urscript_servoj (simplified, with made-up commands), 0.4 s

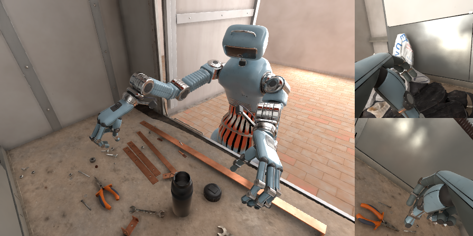R joints 111 25 -4 44 6 -76 18, 937 -132 232, 2 -3 -100, 99 -12 2, 26, tips 16 68 126, 26 110 127, 7 110 128, -9 63 72, -21 61 62. L joints 73 28 21 113 -1 -90 48, 788 311 256, 53 -31 -79, -71 -67 -22, 104, tips 16 -29 126, 25 -149 127, 6 -149 127, -11 -150 122, -28 -153 106. Torso joints 20. Camera 1116 396 668, -59 -58 -56, -70 72 -1
right: servoj([1.9443, 0.4356, -0.0683, 0.7735, 0.1001, -1.3203, 0.3175])
right: rq_move(194)
right: set_thumb([0.016, 0.068, 0.126])
right: set_index([0.026, 0.110, 0.127])
right: set_middle([0.007, 0.110, 0.128])
right: set_ring([-0.009, 0.063, 0.072])
right: set_little([-0.021, 0.061, 0.062])
left: servoj([1.2674, 0.4933, 0.3646, 1.9644, -0.0216, -1.5767, 0.8304])
left: rq_move(10)
left: set_thumb([0.016, -0.029, 0.126])
left: set_index([0.025, -0.149, 0.127])
left: set_middle([0.006, -0.149, 0.127])
left: set_ring([-0.011, -0.150, 0.122])
left: set_little([-0.028, -0.153, 0.106])
set_torso([0.020])

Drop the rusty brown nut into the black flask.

right: servoj([1.9352, 0.4801, -0.0426, 0.6001, 0.0921, -1.1700, 0.3335])
right: rq_move(195)
right: set_thumb([0.017, 0.069, 0.127])
right: set_index([0.026, 0.111, 0.127])
right: set_middle([0.007, 0.109, 0.128])
right: set_little([-0.021, 0.061, 0.063])
left: rq_move(9)
left: set_thumb([0.016, -0.029, 0.127])
left: set_index([0.025, -0.149, 0.128])
left: set_middle([0.007, -0.150, 0.127])
left: set_little([-0.028, -0.153, 0.105])
